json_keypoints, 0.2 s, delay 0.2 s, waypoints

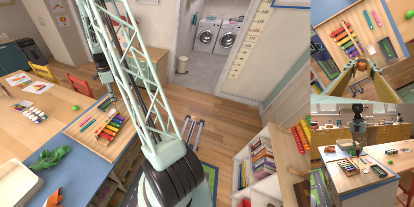R 654 -383 1004, -1 0 -100, 80 -60 -1, 31. Camera 16 137 1648, 32 -65 -69, -90 -44 0
{"arm": {"points": [654.8, -383.1, 1123.9, 633.8, -367.7, 1004.1, 674.3, -398.0, 1003.8]}}

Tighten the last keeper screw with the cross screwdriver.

{"arm": {"points": [655.8, -383.4, 1121.9, 652.9, -373.6, 1001.9, 657.9, -393.2, 1001.9]}}
